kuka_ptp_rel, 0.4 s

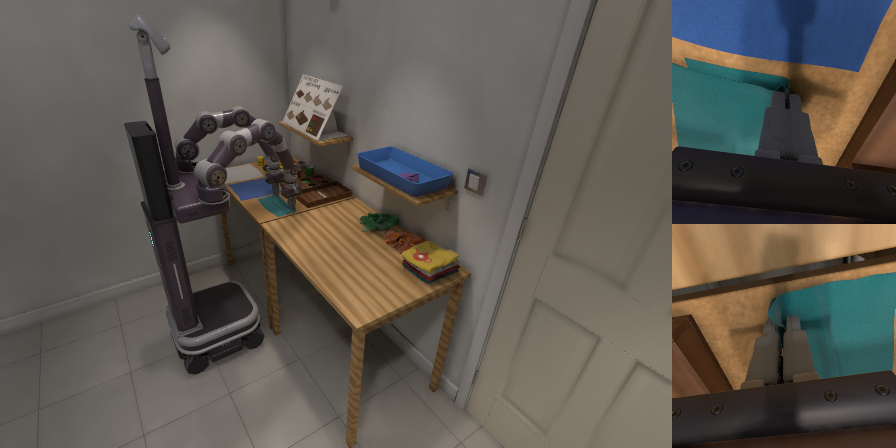R joints -14 50 19 83 5 27 -80, 487 -71 20, 0 4 -100, -100 0 0, 8. L joints -8 44 29 79 4 28 -87, 486 123 22, -1 -4 -100, 100 -1 -1, 2. Torso joints 679. Base. Camera -309 -1673 951, 48 72 -50, 83 -55 2

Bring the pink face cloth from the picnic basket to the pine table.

R: PTP_REL {A1 -0.02, A2 0.74, A3 -0.54, A4 -1.14, A5 -0.90, A6 0.68, A7 1.35}
R: GRIP(20.9)
L: PTP_REL {A1 0.28, A2 1.89, A3 -1.11, A4 -2.24, A5 -0.23, A6 1.56, A7 -0.03}
L: GRIP(26.4)
